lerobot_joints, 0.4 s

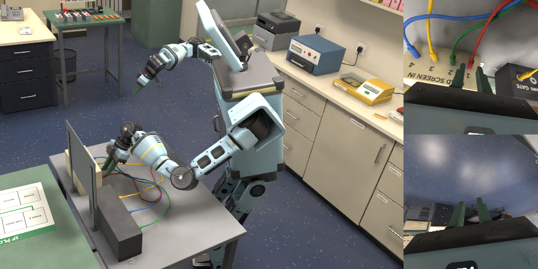R joints 94 74 -85 123 56 -81 75, 464 -398 177, 45 -22 -86, 40 92 -2, 29. L joints 59 13 -47 88 12 -99 66, 585 145 79, 48 22 -85, -43 90 -1, 26. Torso joints 493. Base. Camera 480 1542 1196, -17 -82 -54, -99 13 11
{"right_j1.pos": 94.4, "right_j2.pos": 73.9, "right_j3.pos": -85.1, "right_j4.pos": 122.7, "right_j5.pos": 56.4, "right_j6.pos": -80.5, "right_j7.pos": 75.0, "right_grip.pos": 26, "left_j1.pos": 59.0, "left_j2.pos": 13.2, "left_j3.pos": -46.8, "left_j4.pos": 87.9, "left_j5.pos": 11.5, "left_j6.pos": -98.9, "left_j7.pos": 66.0, "left_grip.pos": 23, "t1.pos": 493.2, "forward.pos": 0.0, "left.pos": 0.0, "turn_left.pos": 0.0}

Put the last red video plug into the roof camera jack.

{"right_j1.pos": 94.4, "right_j2.pos": 73.9, "right_j3.pos": -85.1, "right_j4.pos": 122.7, "right_j5.pos": 56.4, "right_j6.pos": -80.6, "right_j7.pos": 75.0, "right_grip.pos": 26, "left_j1.pos": 58.5, "left_j2.pos": 14.9, "left_j3.pos": -46.7, "left_j4.pos": 97.3, "left_j5.pos": 15.1, "left_j6.pos": -102.6, "left_j7.pos": 61.1, "left_grip.pos": 23, "t1.pos": 493.2, "forward.pos": 0.0, "left.pos": 0.0, "turn_left.pos": 0.0}
